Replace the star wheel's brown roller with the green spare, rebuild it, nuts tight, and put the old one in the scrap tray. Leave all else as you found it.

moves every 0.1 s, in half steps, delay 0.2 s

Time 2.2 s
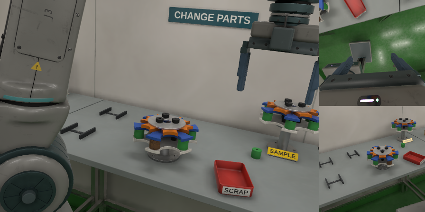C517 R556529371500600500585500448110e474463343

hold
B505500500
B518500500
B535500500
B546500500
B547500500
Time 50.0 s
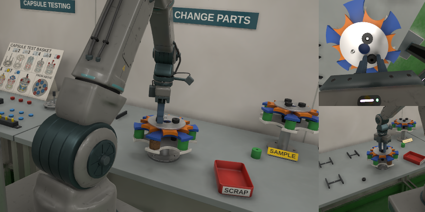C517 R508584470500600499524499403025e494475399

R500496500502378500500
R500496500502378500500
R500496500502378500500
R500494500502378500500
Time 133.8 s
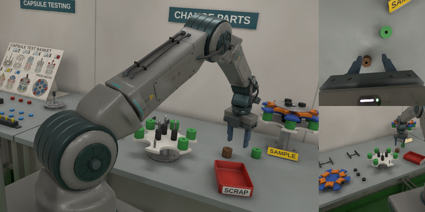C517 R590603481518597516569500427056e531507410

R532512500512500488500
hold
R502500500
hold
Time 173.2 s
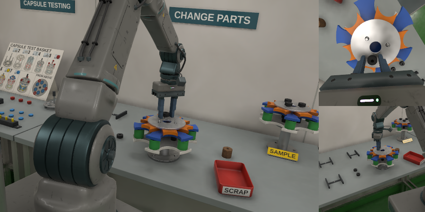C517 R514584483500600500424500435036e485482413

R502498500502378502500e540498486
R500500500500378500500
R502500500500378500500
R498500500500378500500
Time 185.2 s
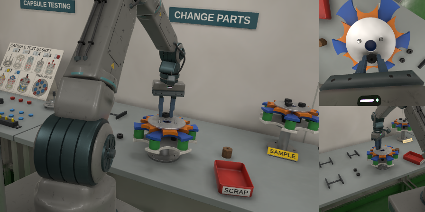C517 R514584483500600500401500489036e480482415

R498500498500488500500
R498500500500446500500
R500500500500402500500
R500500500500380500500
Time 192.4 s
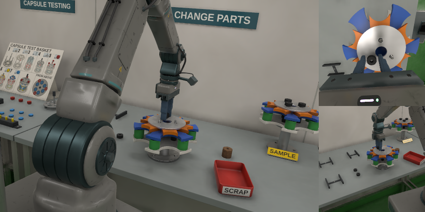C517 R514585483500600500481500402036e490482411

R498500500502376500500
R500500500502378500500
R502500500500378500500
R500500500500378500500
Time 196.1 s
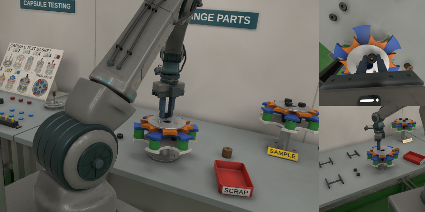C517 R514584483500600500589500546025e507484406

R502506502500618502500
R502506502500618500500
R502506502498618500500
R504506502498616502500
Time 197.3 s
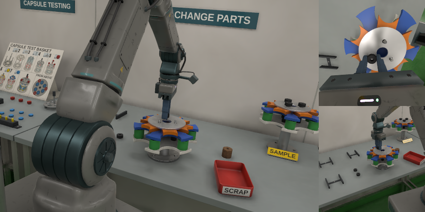C517 R514584483500600500467500405025e489481412

R502508498498506500500
hold
hold
R500500500500500500500
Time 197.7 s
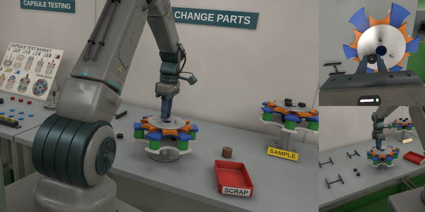C517 R514584483500600500458500409025e488481412

hold
hold
hold
R502500500500500500517
hold
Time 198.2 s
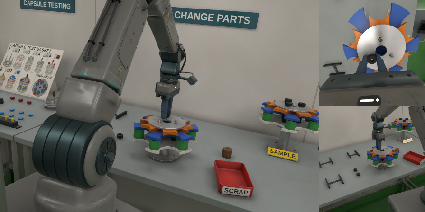C517 R514584483500600500458500409025e488481412

hold
hold
hold
R500488500
R498472500500498500500
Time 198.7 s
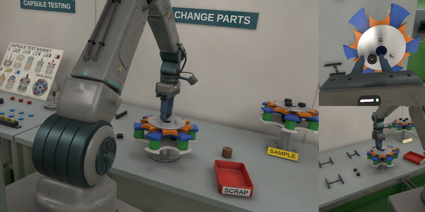C517 R514584483500600500458500409042e488481412

R482450502500474500500
R458436506500444500500
R424448510500422498500
R396474515500412498500
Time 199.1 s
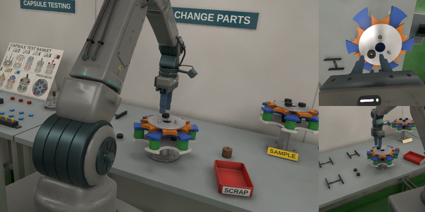C517 R510575484500600500476500403042e487478408

R380506517500406500500
R382532517500406500500
R392556515500406500500
R400572513500406502500
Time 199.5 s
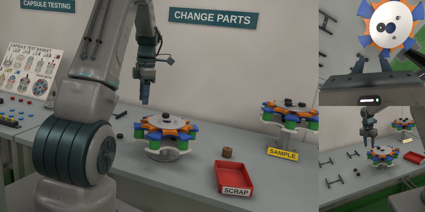C517 R487574487501600500542500409042e482478408

R416590511500406502500
R432602510500406500500
R454604506500412500500
R472596504502422502500
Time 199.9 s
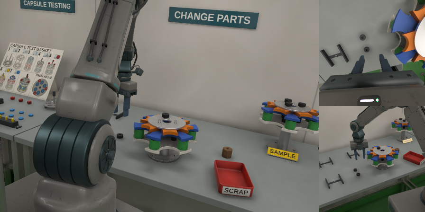C517 R468593490501600500590499457042e480485418

R488574502502442502500
R494548500502462500500
R498522500500482500500
R500506500
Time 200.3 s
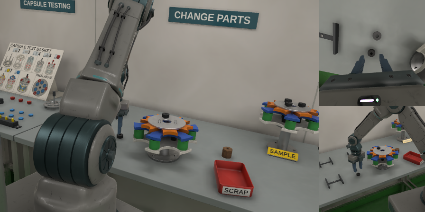C517 R465609490500600500600500501042e483493426

R502500500500500500500
hold
R500502498
R500512498
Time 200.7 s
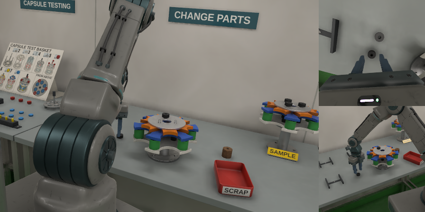C517 R464610490500600500600500504042e483494427

R500526500
R500534500
R500534500e508520514
R500522498e508514510
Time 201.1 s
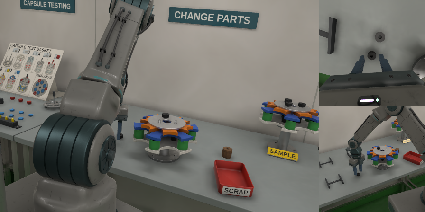C517 R465615490500600500600500503042e483496429

Re504504504
hold
hold
R500500500500500500460
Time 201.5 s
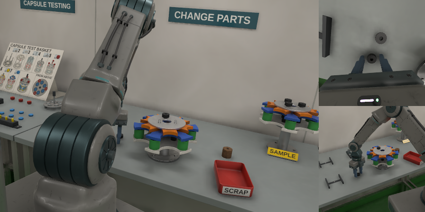C517 R464618490500600500600500503042e484498430

R500500500500500500460
R500500500500500500474
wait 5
R500482500
R502460500500494500500
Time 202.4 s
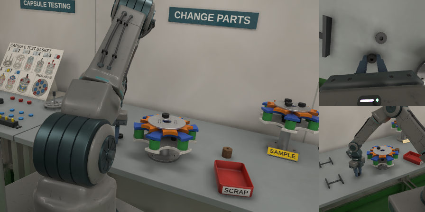C517 R464618490500600500600500503025e484498430

R504432500500468500500
R506412498500438500500
R514392494502416500500
R522384490502406500500
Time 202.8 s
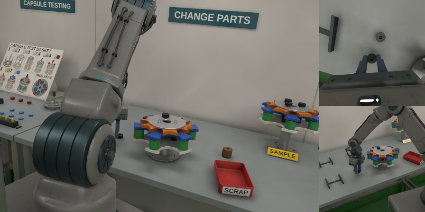C517 R465607490500600500598500519025e487492424

R536384482500402500500
R550390478500402500500
R566404470500402500500
R580420463500400498500
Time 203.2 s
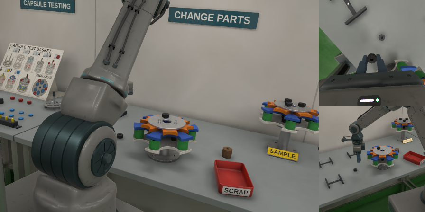C517 R470584487500600500564500577025e496483411

R596444457500400498500
R604468453500400500500
R608498451502402500500
R600524453502404498500
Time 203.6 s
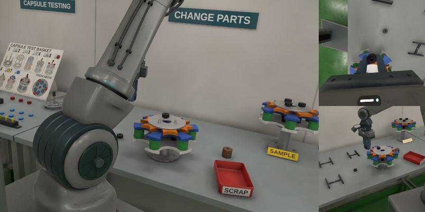C517 R488569479500600500497500600025e506478397

R574546464500416498500e566526470
R546554480500434498500
R522546492500462500500
R506528498500486500500
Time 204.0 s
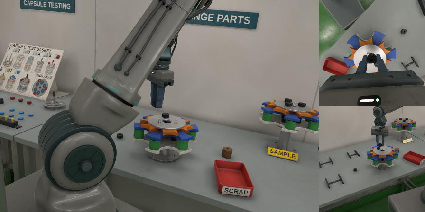C517 R507575470500600500437500578025e520483390

hold
R500502500
hold
hold
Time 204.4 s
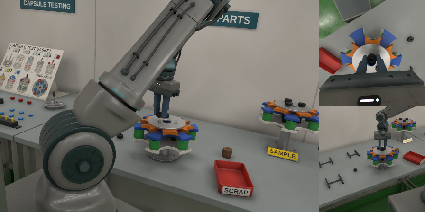C517 R508580470500600500429500570025e521484391

hold
R500502500
R500506500
R500508500
R500510500
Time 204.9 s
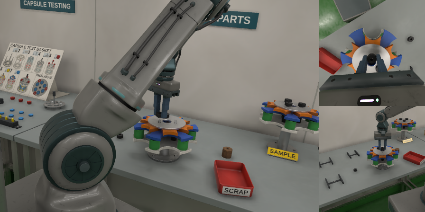C517 R508580470500600500429500571025e522484391

R500510498
R500510498
R500510500
R500512500
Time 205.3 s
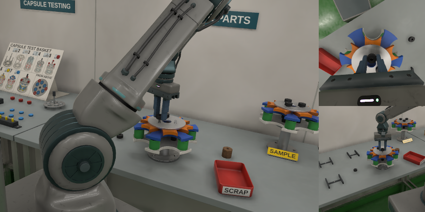C517 R508582470500600500429500571025e522485391

R500510500
R500500500
R500500498
hold
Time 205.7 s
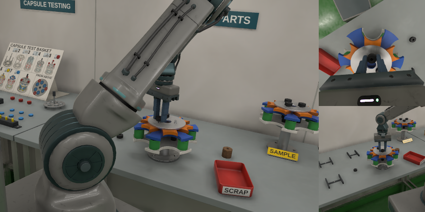C517 R508584470500600500429500571025e522486392

hold
hold
hold
R500500498500550502500
R500500498500600502500
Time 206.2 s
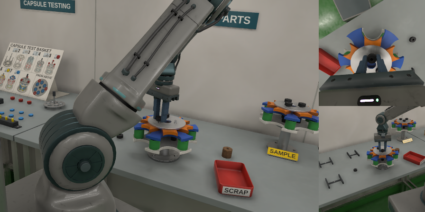C517 R508584470500600500429500570025e522486392

R500502498500622502500
R500502498498622502500
R500502498498624502500
R500504498498624500500
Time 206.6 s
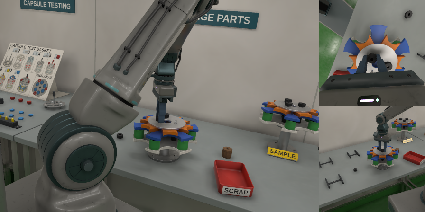C517 R509583470500600500500500600025e513481394

R500504498498622500500e466488510
R500504500498622502500
R500504500498624502500
R500504500498624502500
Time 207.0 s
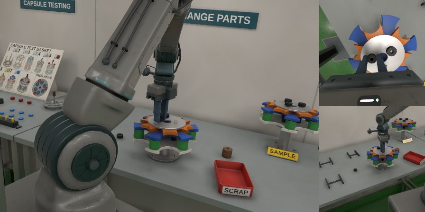C517 R508583470500600501578499562025e505477395

R502506500498622502500
R502506500498622502500
R502506500498624502500
R502506500498624502500
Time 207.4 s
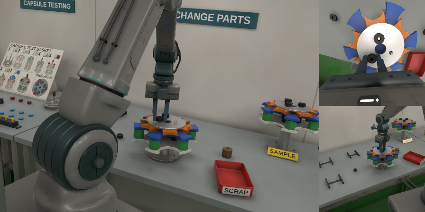C517 R508583470500600500598500478025e498475398

R502506500498622502500
R502506498498622500500e480498510
R504508498500624500500
R504508498500624500500
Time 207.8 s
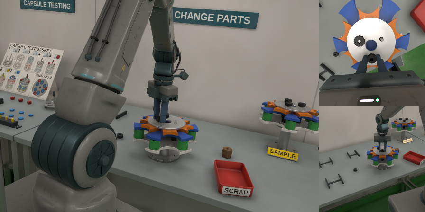C517 R508583470500600500544500410025e492474400

R504508498498624500500
R504508498498622500500
R504508496498622500500
R504508496498624500500
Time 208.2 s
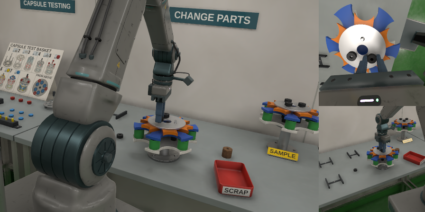C517 R508583470500600501457501410025e486474401

R504510496498624502500
R504510496498614502500
R504510496498574500500
R504508496498528500511
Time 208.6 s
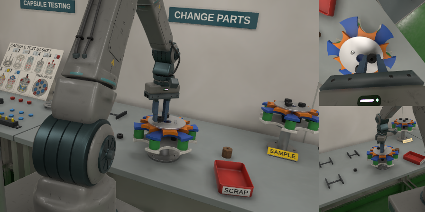C517 R508583470500600501406500466025e482474403

hold
R502504498
hold
R498500500500492500500
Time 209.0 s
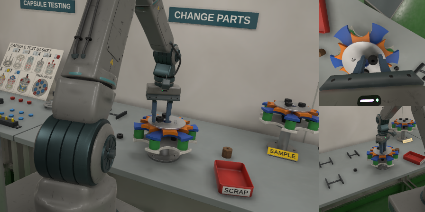C517 R509584470500600500401500488036e480475404

R498500502500450500500
R498500500500406500500e526500490
R500498500500382500500
R502498500500378500500
